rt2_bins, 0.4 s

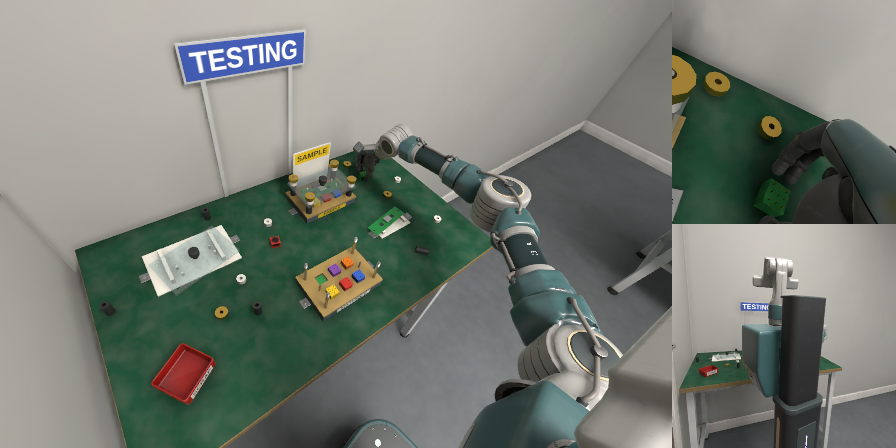R 679 -546 805, 0 0 -100, 88 -48 0, 37, tips 15 21 124, 24 73 125, 6 73 125, -10 41 66, -21 39 59. Base. Camera 245 173 1460, 39 -54 -75, -73 -68 12

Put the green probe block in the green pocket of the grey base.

0 128 129 127 128 128 128 161 128 130 128 128 126 128 128 127 128 128 128 128 128 128 128 128 128 128
